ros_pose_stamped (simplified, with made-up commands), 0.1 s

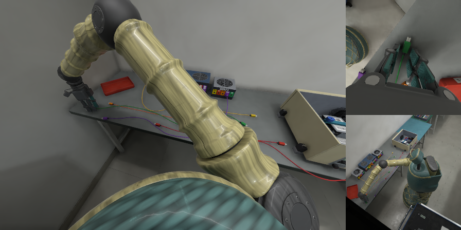R 848 179 23, 0 0 -100, 96 -29 0, 29. Base. Head -27 46. Camera 122 -36 528, 62 -31 -72, -45 -89 0
pose: {position: {x: 0.8482, y: 0.1789, z: 0.0231}, orientation: {x: -0.805, y: -0.594, z: 0.000, w: 0.002}}
gripper: {position: 0.0286}
base: {forward: 0.0000, left: 0.0000, turn_left: 0.000}
head: {pan: -0.469, tilt: 0.810}

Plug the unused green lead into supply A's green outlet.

pose: {position: {x: 0.8485, y: 0.1789, z: 0.0227}, orientation: {x: -0.805, y: -0.594, z: 0.004, w: 0.001}}
gripper: {position: 0.0000}
head: {pan: -0.466, tilt: 0.810}
